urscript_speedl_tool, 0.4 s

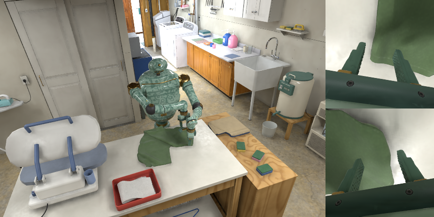R 109 1115 1534, 1 99 -15, 80 8 59, 60. L 127 1120 1326, -10 99 6, 3 -6 100, 50. Base. Camera 1162, -4 51 86, 100 8 0

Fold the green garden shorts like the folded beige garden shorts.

speedl(in_tool([0.007, 0.005, 0.042, 0.02, 0.01, 0.00]), a=5) # right
rq_move(115) # right
speedl(in_tool([-0.004, 0.006, 0.037, 0.00, 0.00, 0.00]), a=5) # left
rq_move(139) # left
set_base([0.000, 0.000, 0.000])
